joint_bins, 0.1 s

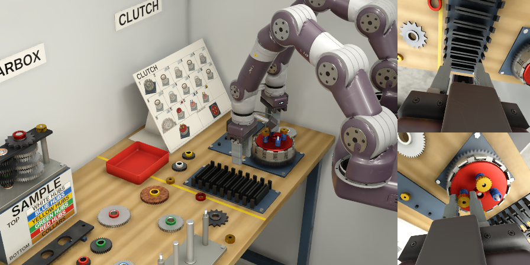R joints 8 26 36 97 0 21 126, 412 -240 115, 0 0 -100, -72 69 0, 24. L joints -25 38 18 96 0 28 17, 427 14 135, -1 0 -100, -14 -99 0, 45. Torso joints 852. Base. Camera -35 1343 1019, 36 -79 -50, -91 -41 0

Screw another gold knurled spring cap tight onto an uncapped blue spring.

128 128 128 128 128 128 128 104 128 128 128 128 128 128 128 122 128 128 128 128
